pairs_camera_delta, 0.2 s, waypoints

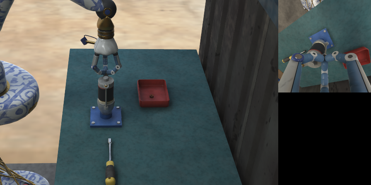R -124 -71 1734, -3 88 48, 80 -26 54, 5, tips 0 -10 132, 9 4 132, -9 5 132. Base. Camera 1113, 4 -82 -57

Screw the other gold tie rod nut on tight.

position x=+0 y=+1 z=+1 rotation rx=-0.8 ry=+24.8 rz=+13.4 grip=-5 thumb thumb_x=+0 thumb_y=+7 thumb_z=-4 index index_x=-9 index_y=-3 index_z=-6 middle middle_x=+9 middle_y=-6 middle_z=-7 | base forward=+0 left=+0 turn_left=+0.0
